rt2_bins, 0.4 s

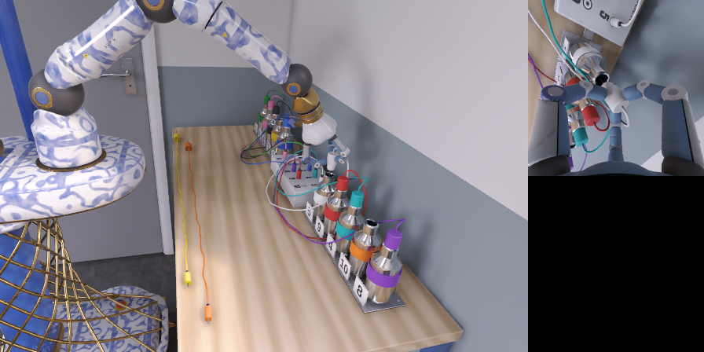R 722 -138 187, 53 7 -85, 85 -8 53, 26, tips 0 -22 131, 17 9 131, -18 10 131. Base. Camera 319 -874 559, 25 85 -47, 97 -25 6

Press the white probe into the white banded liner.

0 128 128 114 128 128 128 236 128 128 128 128 128 128 128 128 128 128 128 128
